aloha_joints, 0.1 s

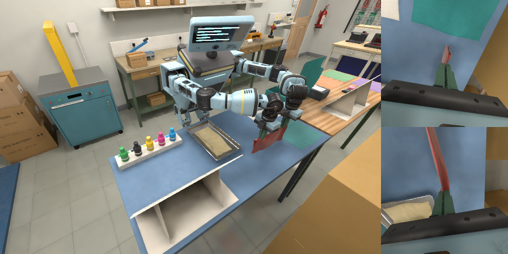R joints 119 4 -85 51 89 -96 -43, 624 -41 138, -1 0 -100, 100 0 -1, 2. L joints 119 20 -86 64 -90 95 -45, 626 141 138, 1 0 -100, 100 1 1, 2. Torso joints 410. Base. Camera 988 -702 740, -66 41 -63, 53 85 -1
[2.070, 0.341, -1.495, 1.118, -1.579, 1.663, -0.782, 0.02, 2.073, 0.066, -1.491, 0.888, 1.557, -1.672, -0.743, 0.02, 0.410, 0.000, 0.000, 0.000]

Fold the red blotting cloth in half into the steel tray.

[2.091, 0.335, -1.486, 1.107, -1.570, 1.686, -0.786, 0.03, 2.091, 0.059, -1.479, 0.874, 1.561, -1.694, -0.751, 0.03, 0.410, 0.000, 0.000, 0.000]
